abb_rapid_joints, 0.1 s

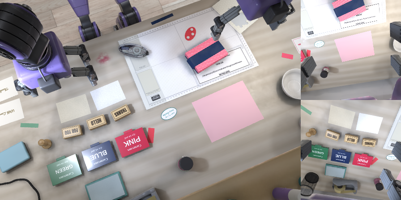R joints 152 79 -92 95 -66 99 -131, 604 -199 1024, 0 0 -100, 0 100 0, 128. L joints 157 75 -96 78 -66 105 -145, 650 245 1072, 0 0 -100, 0 100 0, 128. Torso joints 247. Camera 880 -83 1651, -24 10 -97, 38 93 0
T_ROB_R: MoveAbsJ [152.4,79.1,-92.3,95.3,-65.5,99.3,-131.5], vmax, fine, tool0;
T_ROB_R: g_MoveTo 128.0;
T_ROB_L: MoveAbsJ [156.5,75.4,-96.4,77.8,-66.0,104.7,-144.7], vmax, fine, tool0;
T_ROB_L: g_MoveTo 128.0;
Set_torso [247.3];

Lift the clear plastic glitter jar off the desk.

T_ROB_L: g_MoveTo 125.0;
